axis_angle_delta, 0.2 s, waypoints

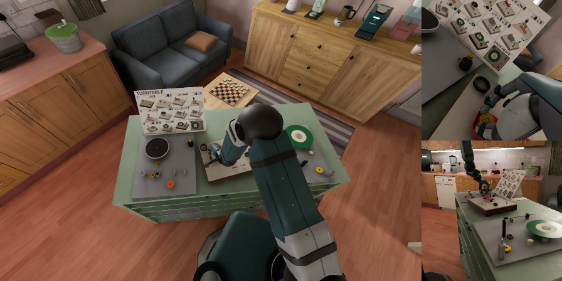R 369 427 87, -7 9 -99, 73 69 0, 5, tips 19 32 124, 26 60 125, 7 45 63. Base. Head 32 58. Camera -1 209 943, 45 28 -85, 53 -85 0

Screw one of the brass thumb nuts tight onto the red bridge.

position: 0.1 0.0 0.1; rotation: 0.41 0.41 -0.82 8.0; gripper: 0.0; thumb: 0.3 2.6 -1.1; index: -0.6 -2.4 -1.2; middle: 0.0 -0.1 0.0
base: 0.0 0.0 0.0
head: 0.2 0.0
